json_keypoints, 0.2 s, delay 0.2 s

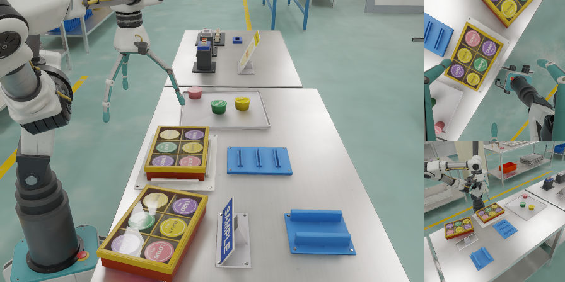R 327 -216 167, 0 0 -100, -94 34 0, 175, tips 0 -112 190, 97 56 190, -97 56 190. Base. Camera 227 -1166 598, 26 83 -50, 95 -30 -1
{"arm": {"points": [327.1, -215.9, 287.2, 419.0, -249.2, 167.4, 236.0, -182.1, 167.0], "thumb": [0.0, -112.3, 189.6], "index": [96.9, 56.2, 189.8], "middle": [-97.0, 55.9, 189.7]}, "base": [0.0, 0.0, 0.000]}

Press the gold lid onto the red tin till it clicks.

{"done": true}
